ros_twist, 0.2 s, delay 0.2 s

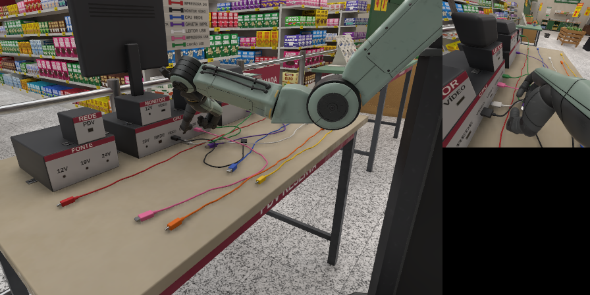R 128 -673 75, -2 -48 -88, -100 8 -2, 17, tips 21 31 128, 23 82 131, 8 52 89, -13 49 80. Base. Camera 760 -28 365, -71 -60 -37, -64 77 -3

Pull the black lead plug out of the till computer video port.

twist: {linear: {x: 0.015, y: -0.099, z: -0.038}, angular: {x: -0.01, y: 0.03, z: 0.01}}
gripper: {position: 0.016}
thumb: {thumb_x: 0.000, thumb_y: 0.000, thumb_z: 0.000}
index: {index_x: 0.000, index_y: 0.000, index_z: 0.000}
middle: {middle_x: 0.000, middle_y: 0.000, middle_z: 0.000}
ring: {ring_x: 0.000, ring_y: 0.000, ring_z: 0.000}
cmd_vel: {linear: {x: 0.000, y: 0.000}, angular: {z: 0.00}}
